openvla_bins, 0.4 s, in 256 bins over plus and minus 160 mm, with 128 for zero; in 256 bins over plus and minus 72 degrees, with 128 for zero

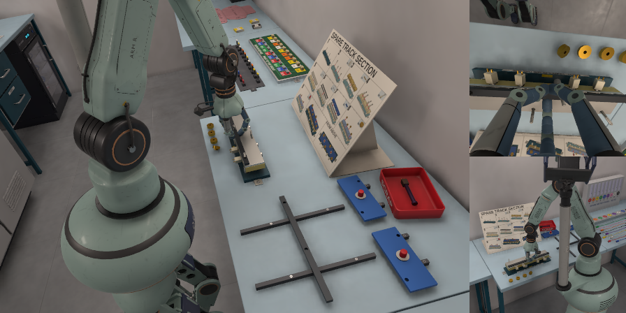R -7 -71 1048, 12 74 66, 22 -67 71, 6, tips 0 -4 146, 4 5 148, -20 11 145. Base. Camera 677, -13 -76 -63

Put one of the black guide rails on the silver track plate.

128 129 129 128 128 128 29 128 110 136 151 141 143 109 138 135 128 128 128
